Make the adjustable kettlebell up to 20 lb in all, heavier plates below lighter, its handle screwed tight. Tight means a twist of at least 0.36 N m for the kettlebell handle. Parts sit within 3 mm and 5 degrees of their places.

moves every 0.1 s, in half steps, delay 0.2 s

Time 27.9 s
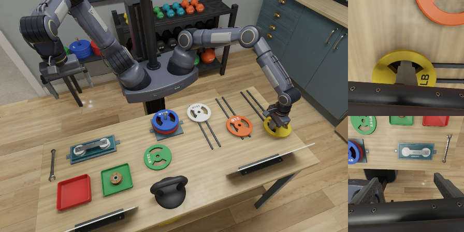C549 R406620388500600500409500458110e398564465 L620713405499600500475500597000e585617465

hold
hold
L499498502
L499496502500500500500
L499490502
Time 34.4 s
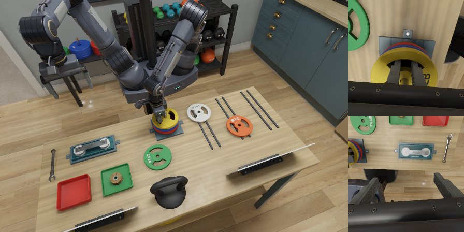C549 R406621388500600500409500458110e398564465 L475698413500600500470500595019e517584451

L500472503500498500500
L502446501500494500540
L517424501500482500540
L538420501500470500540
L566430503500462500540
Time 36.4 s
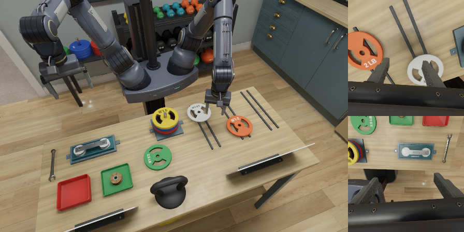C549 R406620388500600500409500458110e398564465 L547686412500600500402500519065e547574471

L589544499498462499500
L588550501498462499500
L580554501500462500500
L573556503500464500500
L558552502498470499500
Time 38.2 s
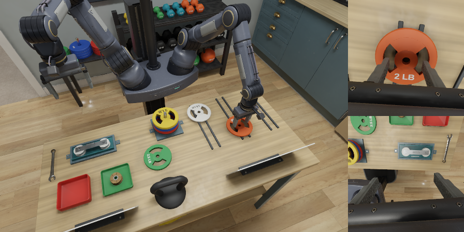C549 R406620388500600500409500458110e398564465 L581708411500600501406500465065e561591460

L499514504
L499522504
L500524503499500502460
L500518503499500502460
L499510502498500499460
L499502502498500499460
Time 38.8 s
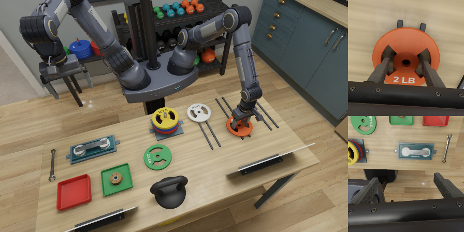C549 R406620388500600500409500458110e398564465 L581711411500600501406500465065e562593458

L500500503500500500460
L500500503500500500490
L500500503500500500490
L500496503500500500490
L499492502
L493482502
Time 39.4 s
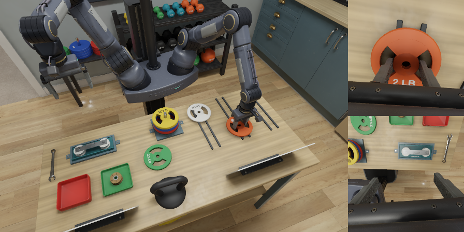C549 R406620388500600500409500458110e398564465 L581713411500600500406500465052e562594458

L483468502
L460452501
L439440504500502500500
L419436503
L409436502500502500500
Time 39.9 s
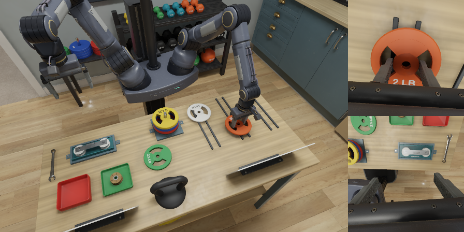C549 R406620388500600500409500458110e398564466 L577709412500600500406500465052e560590460

L404442506500502500500
L404444506
L401446506
L402450504500502500500
L400454505
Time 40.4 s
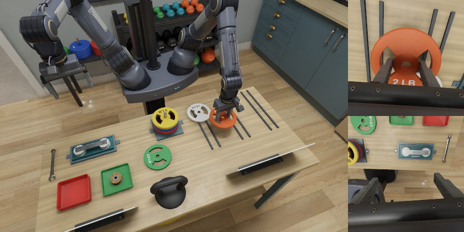C549 R406620388500600500409500458110e398564465 L554694413500600500406500466052e546578465

L398456506499502502500
L396458506499502502500
L396464506
L397470505500502500500
L394474505
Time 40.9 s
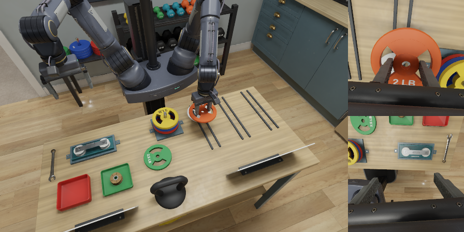C549 R406620388500600500409500458110e398564465 L527684414500600500405500468052e534571470

L394480505500502500500
L393486507
L400496507499502502500
L411506506
L434512504
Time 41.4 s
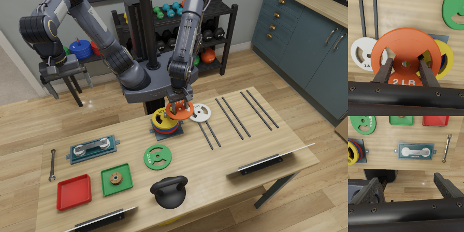C549 R406620387500600500409500458110e398564465 L499679415501600500405501469052e520569470

L456512502500502500500
L479506503
L493496502
L500492503
hold
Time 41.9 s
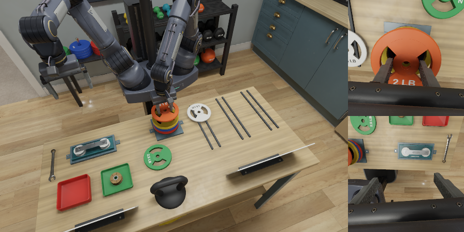C549 R406621387500600500409500458110e398564465 L484683415500600500405500470052e511572467

hold
hold
hold
L503494503
hold
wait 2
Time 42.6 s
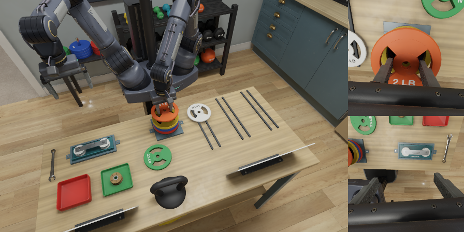C549 R406621388500600500409500458110e398564465 L483683415500600500405500470052e511572467

L500496503
L500502503
L500508503
L500514503
L502524504
L502530504
L500530503
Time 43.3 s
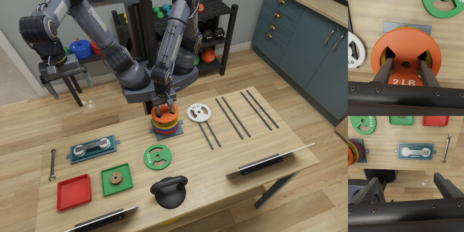C549 R406620387500600500409500458110e398564465 L483685415500600500405500470052e510573466

L500528503500500500513
L502514504
hold
hold
hold
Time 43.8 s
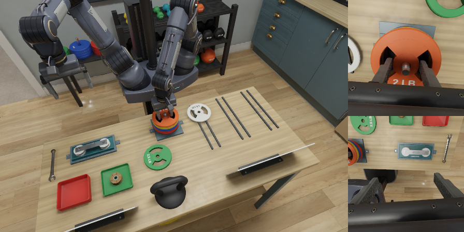C549 R406620388500600500409500458110e398564465 L483693415500600500405500470061e508576462

hold
hold
L503476503
L506450505
L521430512
L543430523500498500500
